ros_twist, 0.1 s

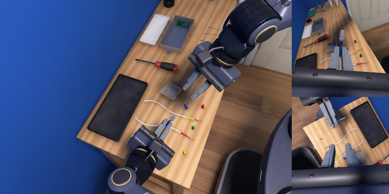R 462 14 294, 38 32 -87, 87 -45 21, 22. L 504 95 200, -5 -92 -39, -90 21 -38, 5. Camera 391 322 811, 29 -41 -86, -90 -42 -11

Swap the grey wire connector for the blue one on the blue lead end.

right_twist: {linear: {x: 0.038, y: 0.115, z: -0.061}, angular: {x: -0.24, y: 0.01, z: 0.10}}
right_gripper: {position: 0.022}
left_twist: {linear: {x: 0.007, y: -0.005, z: 0.016}, angular: {x: -0.20, y: 0.13, z: 0.06}}
left_gripper: {position: 0.000}
